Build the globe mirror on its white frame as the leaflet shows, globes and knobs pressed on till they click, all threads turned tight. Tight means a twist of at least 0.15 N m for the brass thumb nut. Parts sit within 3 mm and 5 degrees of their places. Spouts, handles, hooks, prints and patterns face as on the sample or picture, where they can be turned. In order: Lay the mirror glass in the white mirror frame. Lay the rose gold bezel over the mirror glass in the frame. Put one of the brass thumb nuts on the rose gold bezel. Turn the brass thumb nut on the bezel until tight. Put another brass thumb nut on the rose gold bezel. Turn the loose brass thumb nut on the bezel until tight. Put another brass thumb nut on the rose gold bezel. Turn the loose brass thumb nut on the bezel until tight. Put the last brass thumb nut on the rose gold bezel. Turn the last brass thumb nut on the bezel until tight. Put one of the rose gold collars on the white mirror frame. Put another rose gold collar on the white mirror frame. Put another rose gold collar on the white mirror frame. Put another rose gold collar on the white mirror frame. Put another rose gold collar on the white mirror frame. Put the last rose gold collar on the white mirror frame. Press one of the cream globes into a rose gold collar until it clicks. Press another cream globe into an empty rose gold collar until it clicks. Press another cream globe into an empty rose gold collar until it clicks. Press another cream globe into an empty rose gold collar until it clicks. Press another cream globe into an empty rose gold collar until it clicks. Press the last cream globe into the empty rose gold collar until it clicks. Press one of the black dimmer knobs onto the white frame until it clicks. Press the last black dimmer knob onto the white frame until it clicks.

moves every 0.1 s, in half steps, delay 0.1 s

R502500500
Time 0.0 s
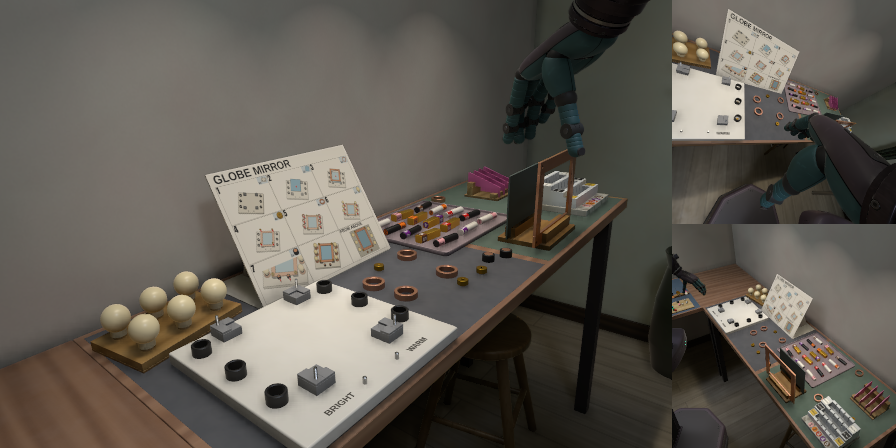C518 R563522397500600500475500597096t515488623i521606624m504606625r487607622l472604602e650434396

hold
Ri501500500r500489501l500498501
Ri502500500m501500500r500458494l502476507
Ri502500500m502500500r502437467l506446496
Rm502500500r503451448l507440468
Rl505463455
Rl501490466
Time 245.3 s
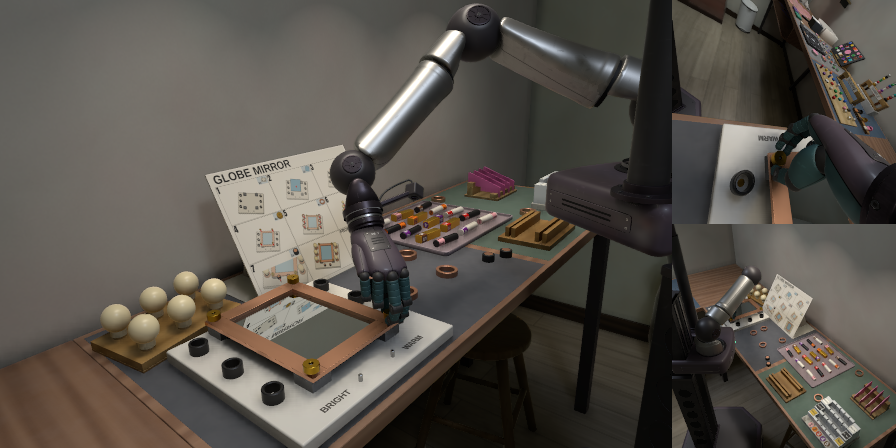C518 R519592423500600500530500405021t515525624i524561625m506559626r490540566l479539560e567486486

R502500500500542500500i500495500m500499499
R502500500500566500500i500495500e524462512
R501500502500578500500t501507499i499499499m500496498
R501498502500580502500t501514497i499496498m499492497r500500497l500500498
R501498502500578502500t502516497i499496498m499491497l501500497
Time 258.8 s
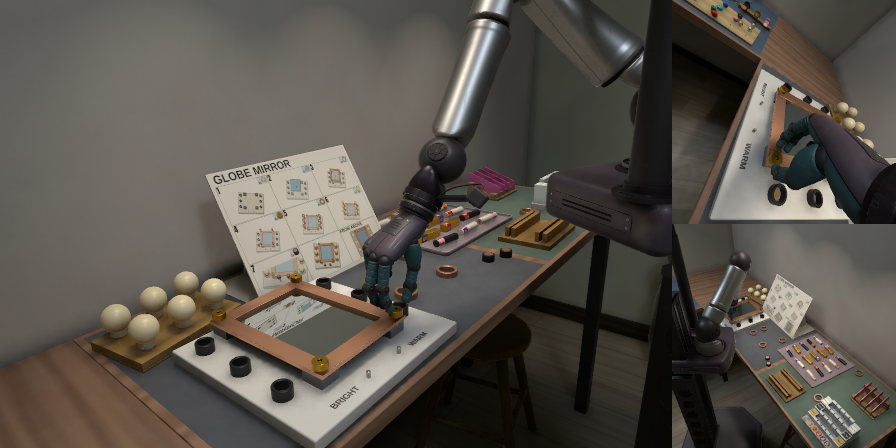C518 R522588426500600500419500442020t515529625i523564626m506565626r490540566l479539560e580464480

R501500502500448500500t500505499i500493499m500493499
R502500500498454500500t500505500i500493500
R501500502498470500500t500505500i500494500m500494500
R502500500t500504500i500494500m500495500
Rt500505500i500494500m500495500
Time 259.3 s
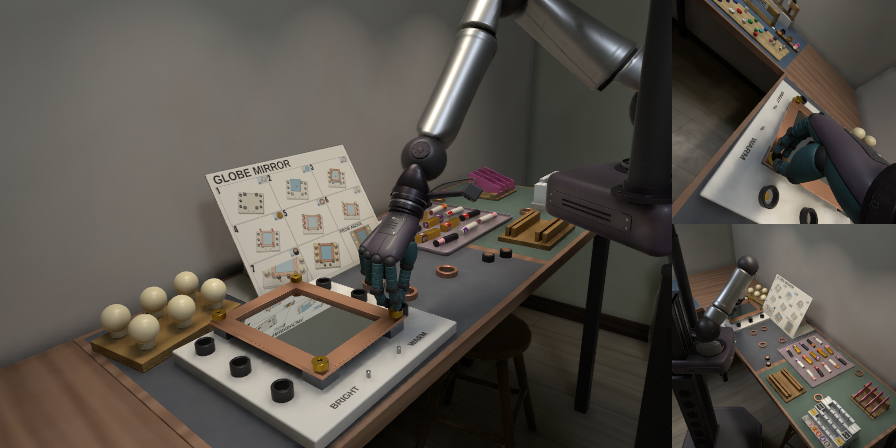C518 R522588426500600500438500422004t515537625i524554626m506556625r490540566l479539560e579468488

R502502499t500505500m500495500
R502504499t500505500m500496500
R502510500t500503499i500497499m500498499
R502516500t501509497i499495498m499496498r500500499l500500498
R502524500t501511496i498492497m499495498r500500497l501500497
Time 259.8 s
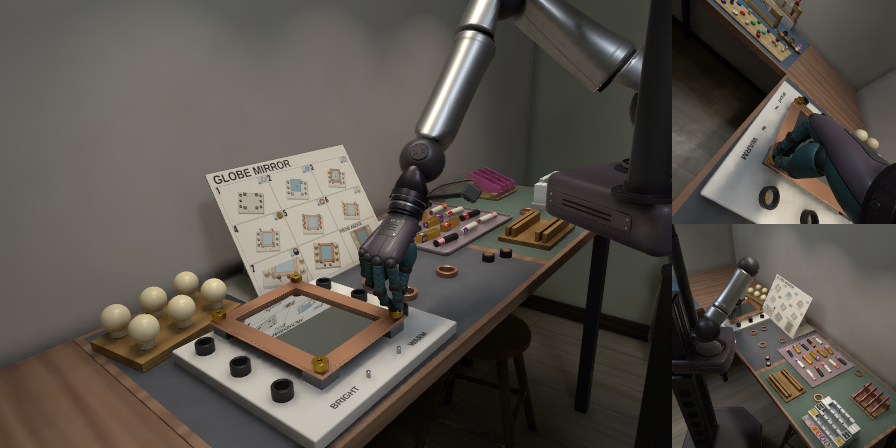C518 R522588426500600499438499422000t515540625i524550626m506550625r490540565l479539559e578469488

R504534501t500509497i499494498m500497499
R504540501502508500500r500500497l501500498
R506540501502522499500r500501498l500501498
R507538504502536499500
R509538504502544499500t502513496i498497499m500499499e486508482
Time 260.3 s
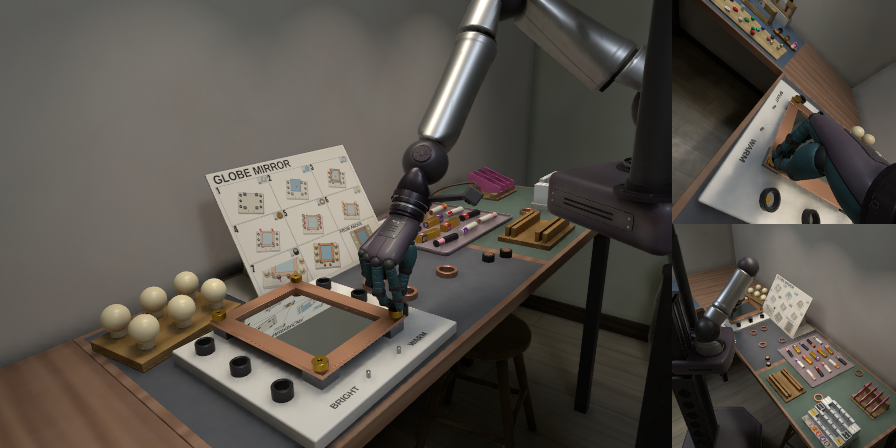C518 R521589426499600499428499430000t513537625i524546624m506548624r490541562l479540555e578469486

R509538504500548498500e484510481
R509538504500548498500t503515495i498496498m499498499r500500499l500500499e481512479
R509536506501550496500t505516495m499497499r500501498e480512474
R509536506503550497500t506518494i499496498l500500499
R511536507503550497500
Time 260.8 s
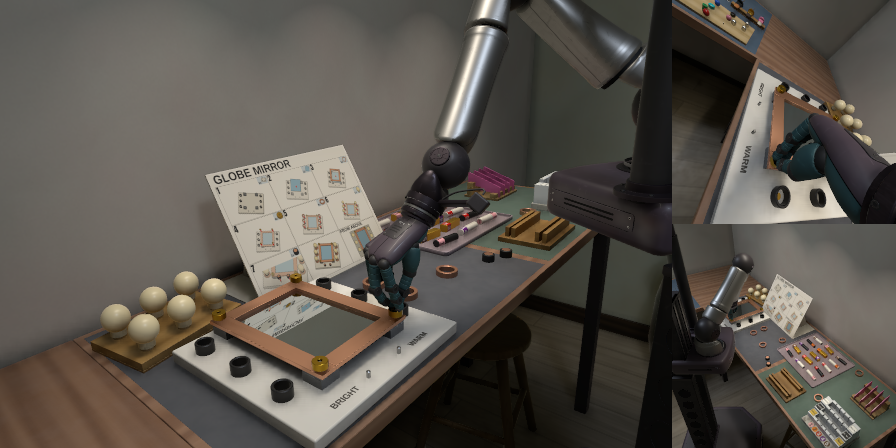C518 R521589425498600499409498458000t509538625i523544623m505548624r490542560l479540554e578466480

R511536505503550497500t507520493i498496498m500495498r499500498l500501499
R511536505501550496500
R512536503501552496500t508522492i498496498m500494497r500501498l500501498
R512536503499552496500e473526470
R512536501499552498500t508523491i499495498m499492497e472528474
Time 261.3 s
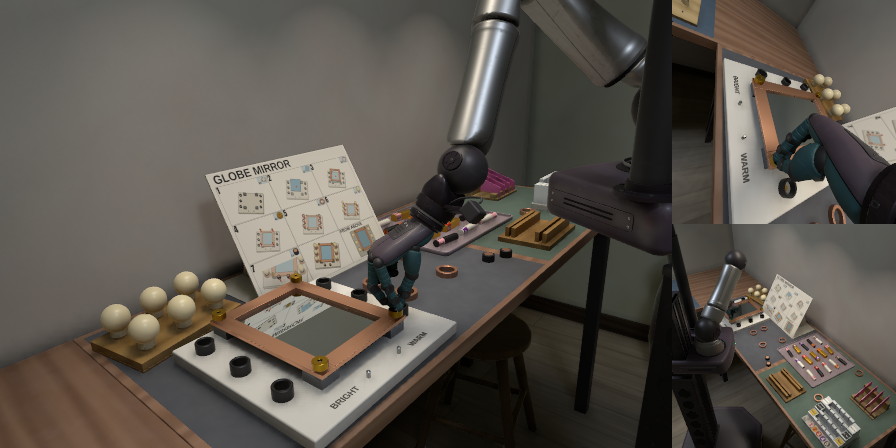C518 R521589426498600500400499492000t509539624i522543623m506550623r490543558l478541552e577464470

R512536501499542498500t508524491r500500499e472530480
R512536501499528498500e476528490
R512528501e482520497
R510516501e493510502
R510504502e501500502
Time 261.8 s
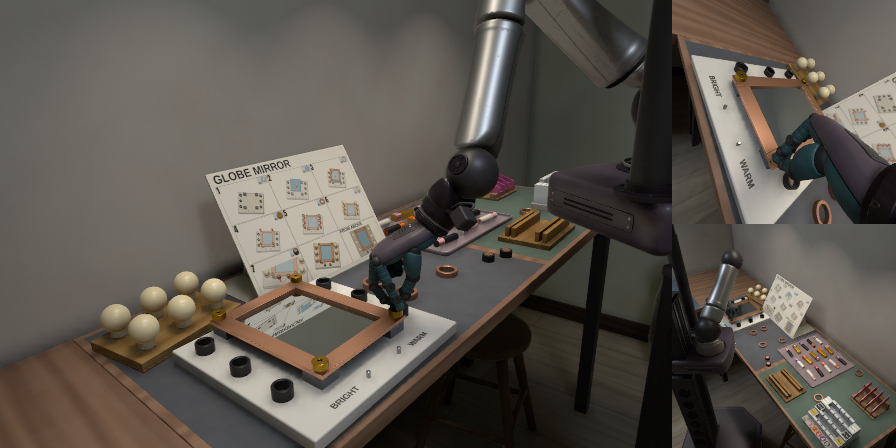C518 R522589425499600501400499507000t509540624i522540622m506551623r490542557l478541552e576464467

R510492501e508490502
R510486501e510488502
hold
Rt505511496i499503501m500493497l500500499
Rt504511496l501500500
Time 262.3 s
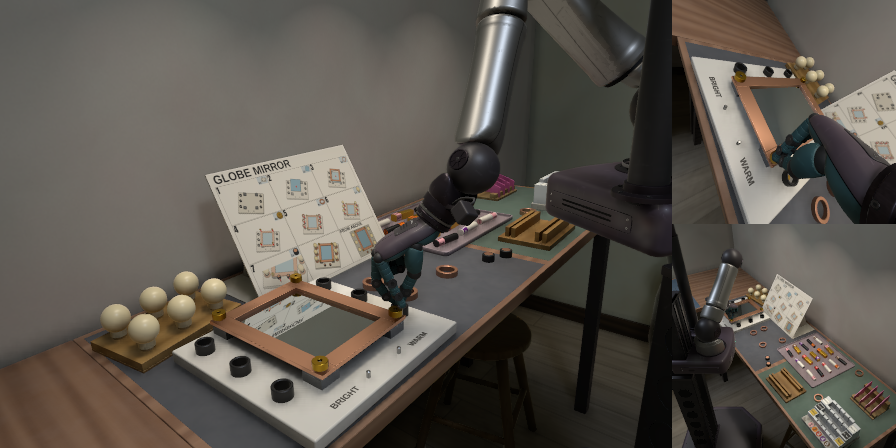C518 R523587425500600500400500508000t512544623i523544623m506552625r490542557l478541552e578462467

Ri499501500r500500501l501500501
Rt505518493i499496498m499489495
Rt505519492r499500500l500500499
Ri499496498m500489494l500500499
R502500500t504510496i500500499m501492496r500501498l500501498
R501502502t504501500i501504502m500497499r500501498l500501498
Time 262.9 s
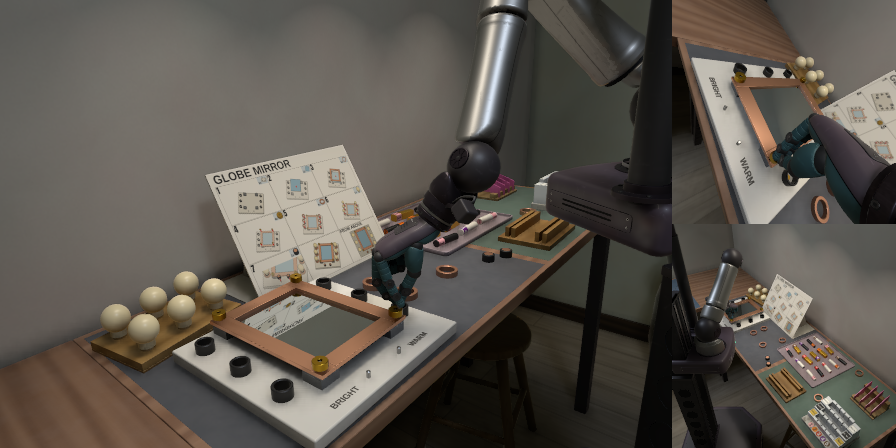C518 R523587425500600500400500508000t512544623i523544623m507552626r490542557l478541552e578462467

Rt503500499i501505502m498498499r500501500l500500501
Rr500499503l501499503
Rr500498504l501498504
Ri501502500m500498499
Rm500498499
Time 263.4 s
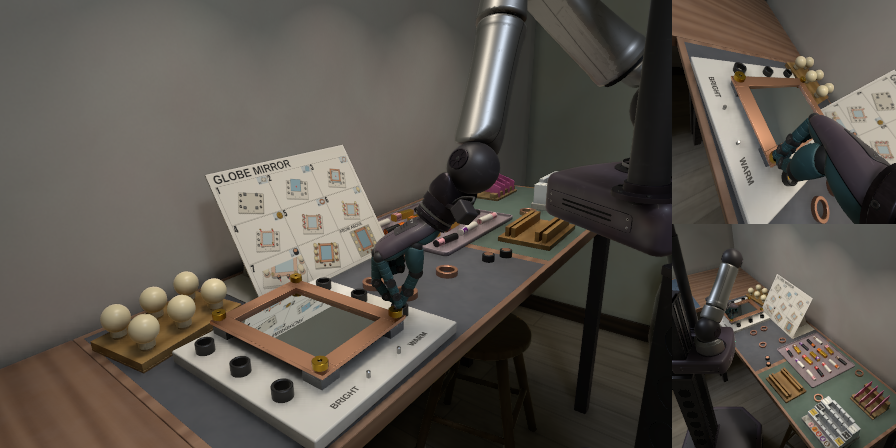C518 R523588426500600500400500508000t513541623i523547624m506552626r490542559l479540554e577462468

R503496503i502505501r500500501
R509486523500502500500t502494501i503511503m500506501r500500502l500500502
R516476552500506500500t502479501i503525503m501521501r500499504l501499503
R524474585500514500500t502470501i503531502m500525501r500499505l501498503
R531476611500520500500t501476499i499526498m500523499r500499503l500499503
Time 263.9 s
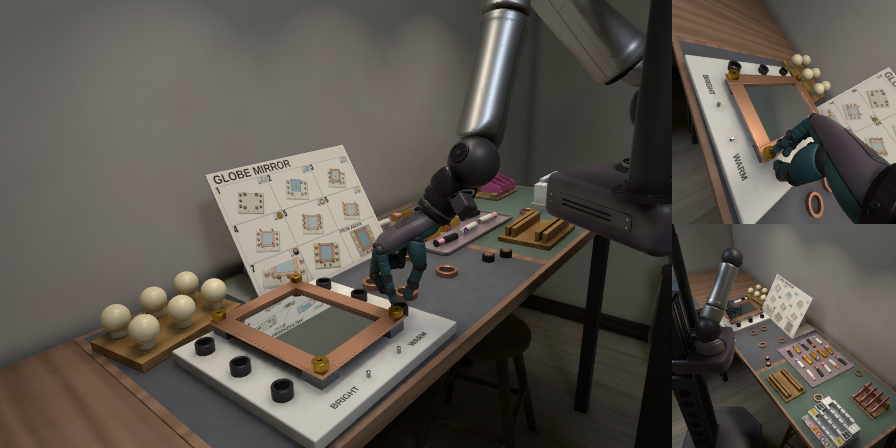C518 R525584435500600500401500512040t515518625i526573627m506574627r490540565l479538558e582459471

R536482625500522500500t500487499i498515498m500513499r500500502l500500502
R539488632500524500500
R540492634500524500500
R539494636500526500500
R540496634500524498500t500501501
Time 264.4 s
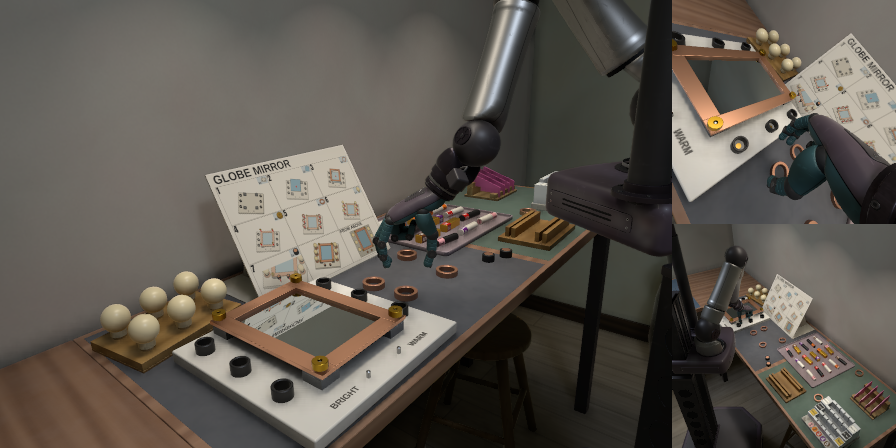C518 R532582459499600500404500528058t515510624i524583626m506583626r490540566l479539559e592453481

R540496634500524498500
R540498634500524500500
R540500634502526500500e546496555
R540502634502526500500e544500555
R539502636500526500500
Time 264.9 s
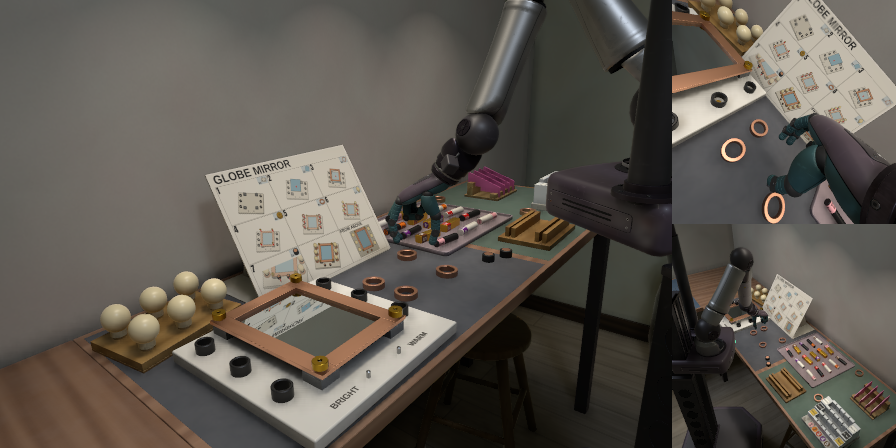C518 R540582487500600500410500544057t515511625i524583626m506583626r490540566l479539559e602451492

R539502636500526500500
R540502634500524500500
R540502632502524500500
R540504632500524500500
R538504634500526500500
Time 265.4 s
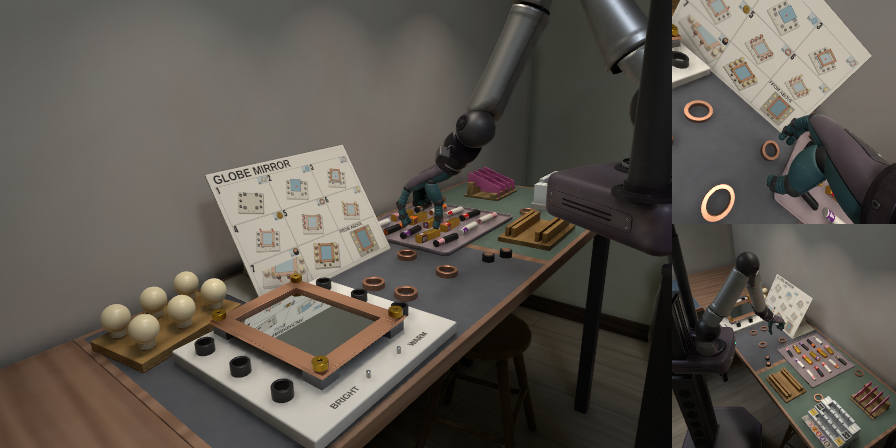C518 R547583515500600500419500559057t515511625i524583626m506583626r490540566l479539559e610452501

R540504634500526500500
R540504634502524500500
R540504634502524500500
R540506634502524500500
R538506634500524500500
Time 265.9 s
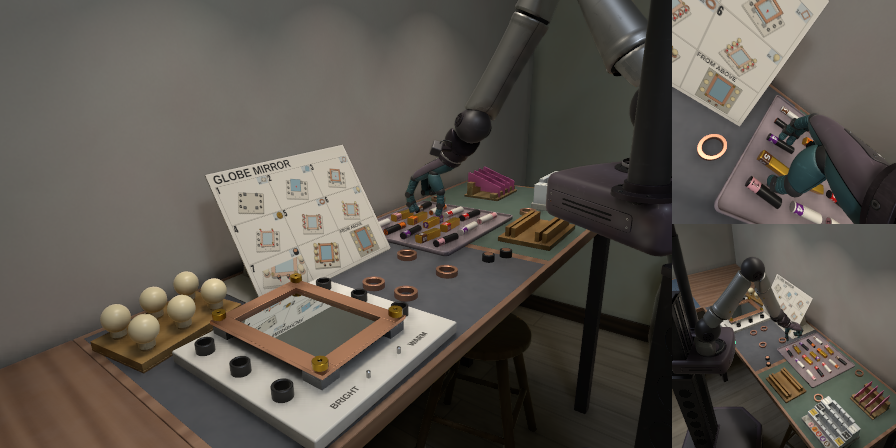C518 R555584544500600500431500573057t515511625i524583626m506583626r490540566l479539559e615455508

R540508632500526500500
R540506634500526500500
R539508632502526500500
R538508634502524500500
R539510632502524500500
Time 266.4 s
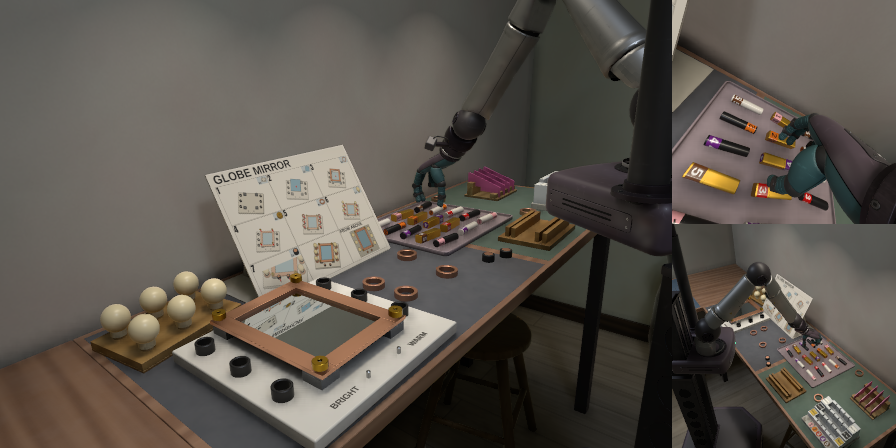C518 R563586574500600499447500585057t515511625i524583626m506583626r490540566l479539559e612461514

R540510634502524500500
R540510632502526500500
R539512632502524500500
R539514632500524500500e433576520
R539514632500524500500e432590524
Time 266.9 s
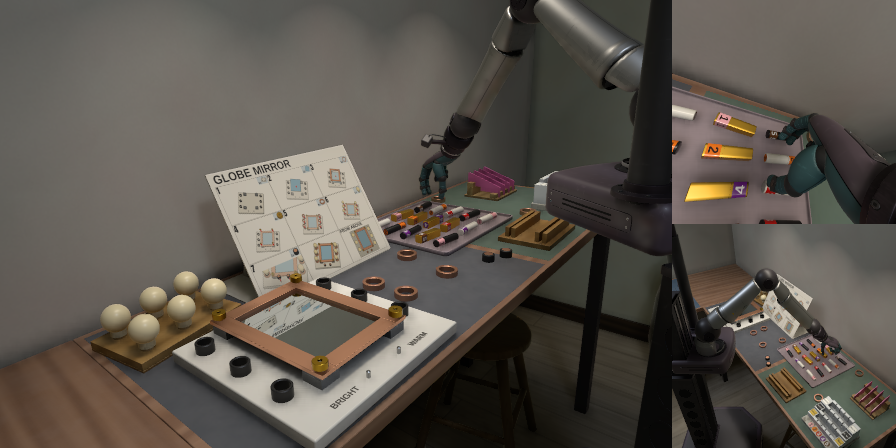C518 R570589600500600499461501592057t515511625i524583626m506583626r490540566l479539559e603472519

R536516633502526500500e437602527
R536516633502526499500
R537522631502524499500
R536526625502522500500
R532534607502518500500
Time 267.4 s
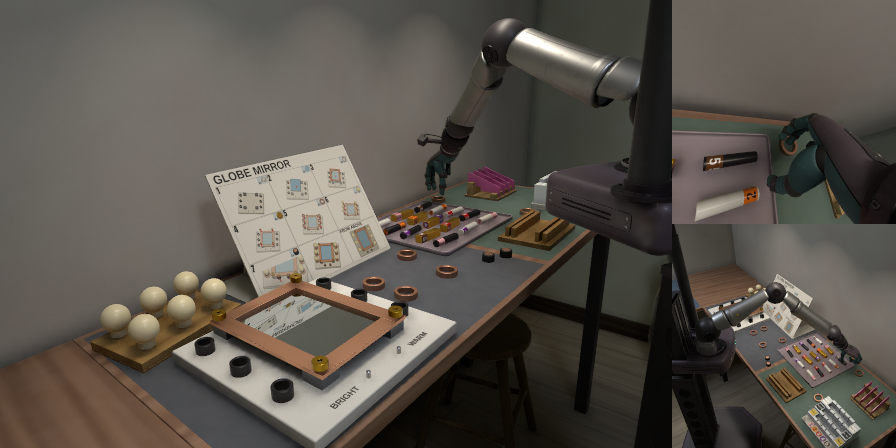C518 R578594630500600499479501598057t515511625i524583626m506583626r490540566l479539559e594495526

R528538584502514500500
R516530550
R509516523
R504504507502502500500
hold
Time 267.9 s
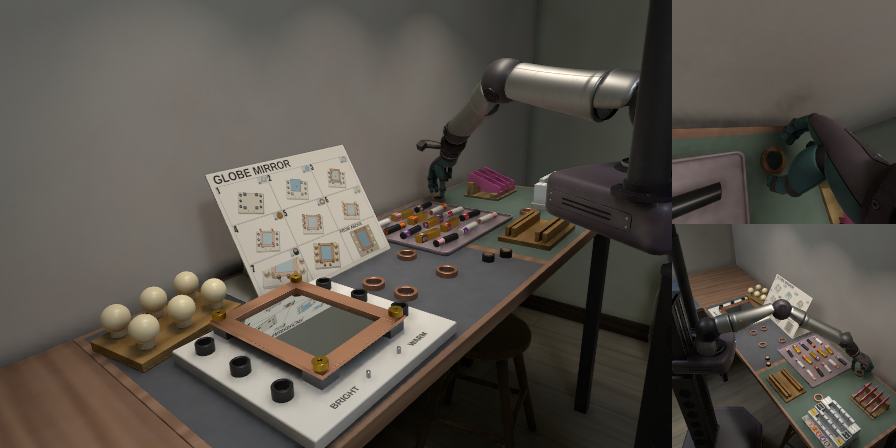C518 R581599639500600500484500599057t515511625i524583626m506583626r490540566l479539559e597510532

hold
hold
R503510497
R503522495
R503528495
R503526497
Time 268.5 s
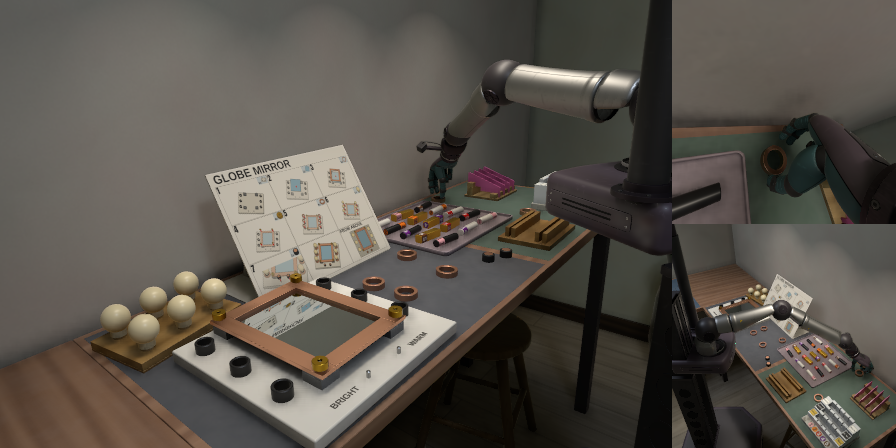C518 R581601638500600500484500599057t515511625i524583626m506583626r490540566l479539559e597512532

hold
R500508498
hold
hold
hold
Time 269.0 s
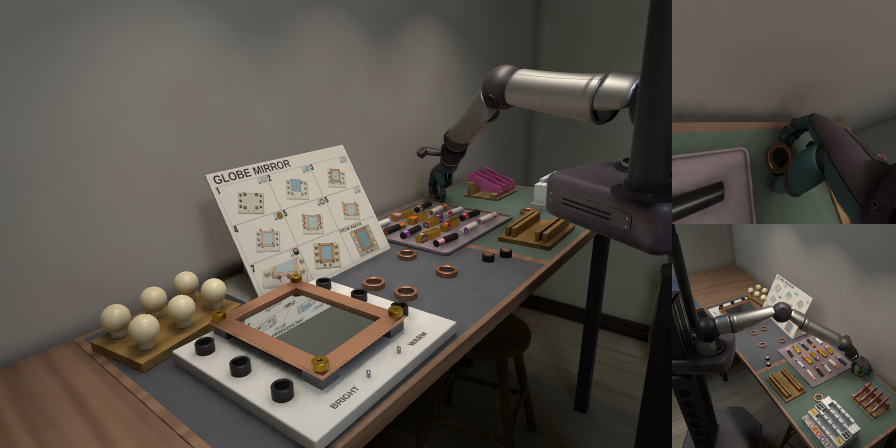C518 R581604638500600500484500599057t515511625i524583626m506583625r490540566l479539559e597513532

hold
hold
R503498497
R503498495
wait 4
Rt500504500i499495500m500495500
R502498500
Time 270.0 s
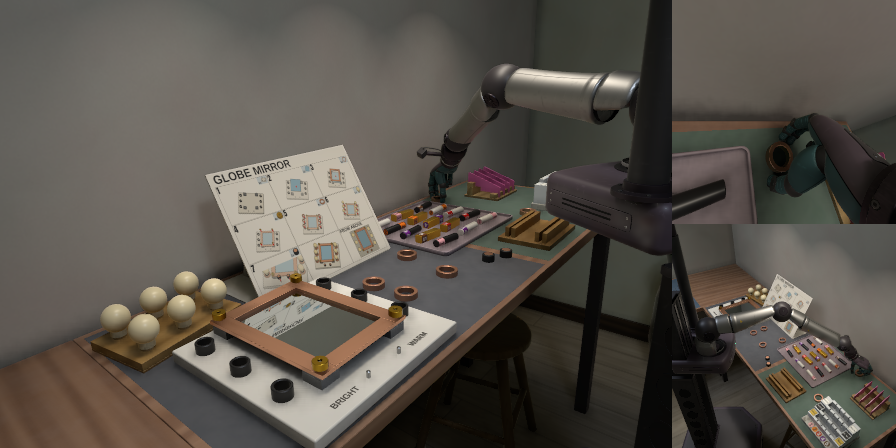C518 R581604638500600500484500599055t515512625i524582626m506582625r490540566l479539559e597513532

Rt500504500i500495500m500495500
Rt500504500i500495500m500495500
Rt500504500i500494500m500495500
Rt500504500i500494500m500495500
Rt500500499i500498500m500495500
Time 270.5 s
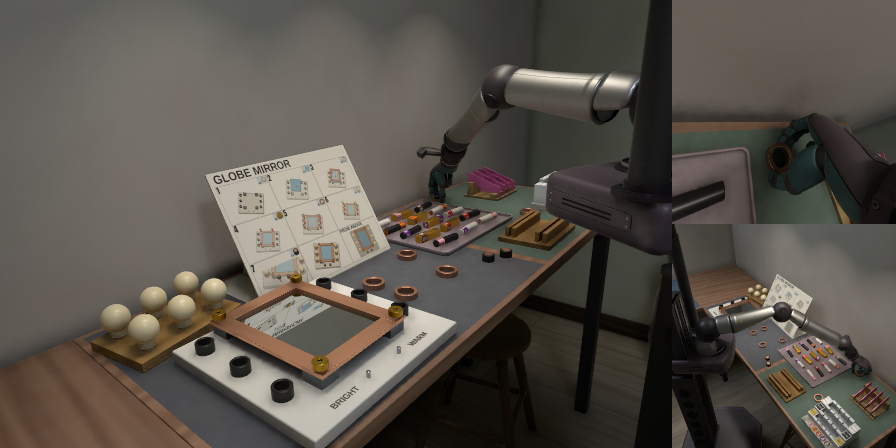C518 R581604638500600500484500599043t515516625i524575626m506575626r490540566l479539559e597513532

Rt500504499i500497499m500498499
Rt501512498i499494498m500497498r500500498l500501499
R501494496t501519497i499492498m500494498r500500497l501500497
R499470489500498500500t501519497i499491498m500493498r500500497l501500497
R493442478500496500500m500492498r500500497l501501497
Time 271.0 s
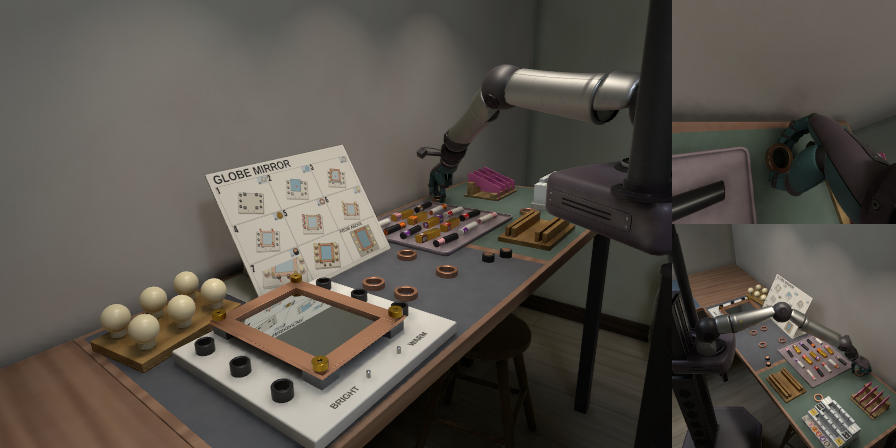C518 R581604638500600500484500599041t515518624i524573625m506574625r490540564l479539557e596512532

R482422450502490500500r500500497l501500498
R471420418502486500500t502517497r500500497l500500498
R460432391502484500500r500500497l500500498
R454448375502482500500e487378437
R451466368504482501500r500501497l500501498
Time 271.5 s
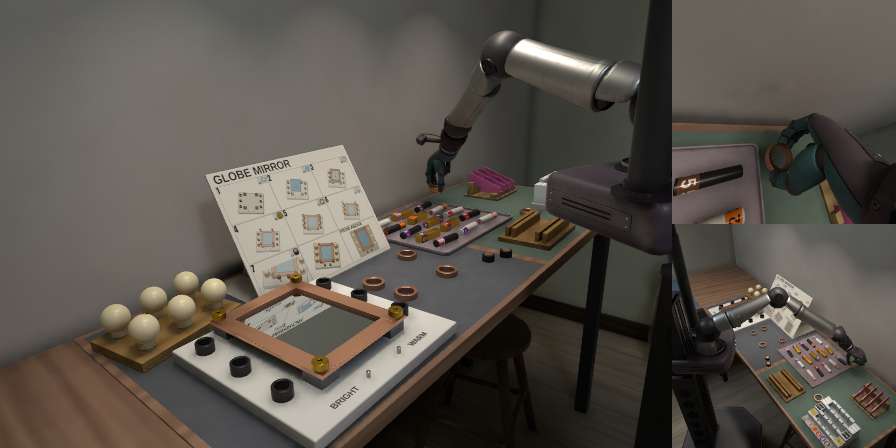C518 R575589622499600502476498597040t515518624i524573625m506573625r490540559l479540553e593488522

R450476365504482501500
R450484363504482501500
R449486361504482501500r499501499l500501499
R449488361506480501500
R448488363505480503500
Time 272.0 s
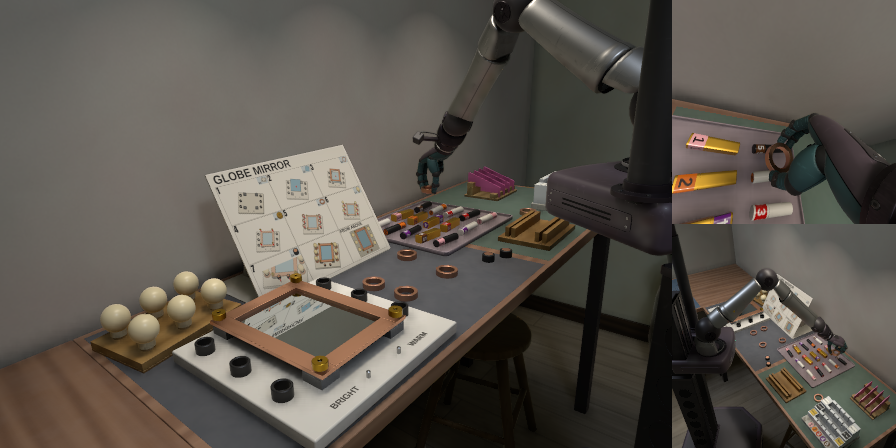C518 R563585594498600506463494593040t515518624i524573625m506573625r490542556l478541551e599468513

R448490363505480503500r500502499
R448490363503482503500
R448492363503482503500
R448492363503482503500
R450494365501482502500e495478470
